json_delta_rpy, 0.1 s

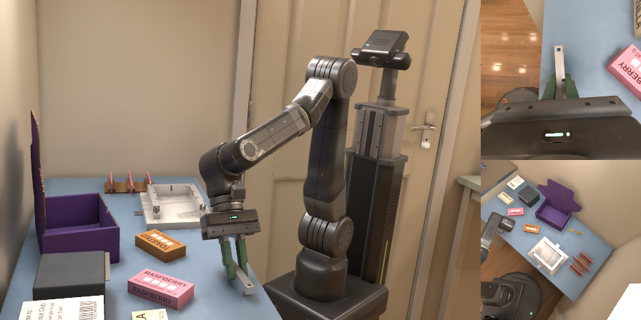R 505 96 23, 20 50 -84, 93 -37 0, 16. Base. Camera 1125 685 487, -69 -67 -26, -71 70 7

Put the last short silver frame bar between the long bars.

{"arm": {"position": {"x": 0.4, "y": 0.0, "z": 3.2}, "grip": 0.00}}
